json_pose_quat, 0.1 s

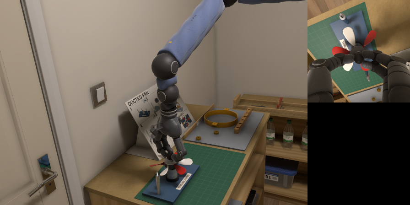R 758 -74 112, 6 -4 -100, 87 -49 7, 17, tips 0 -22 158, 15 17 160, -15 17 160. Base. Camera 359 820 705, 42 -84 -35, -91 -41 -10
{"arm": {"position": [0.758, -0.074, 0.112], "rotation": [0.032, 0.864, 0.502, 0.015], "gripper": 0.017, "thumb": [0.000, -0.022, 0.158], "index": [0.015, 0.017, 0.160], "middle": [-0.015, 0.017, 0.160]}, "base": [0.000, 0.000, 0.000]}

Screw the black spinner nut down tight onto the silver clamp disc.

{"arm": {"position": [0.758, -0.075, 0.111], "rotation": [0.033, 0.950, 0.310, 0.008], "gripper": 0.002, "thumb": [0.000, -0.016, 0.156], "index": [0.015, 0.010, 0.157], "middle": [-0.015, 0.012, 0.157]}}
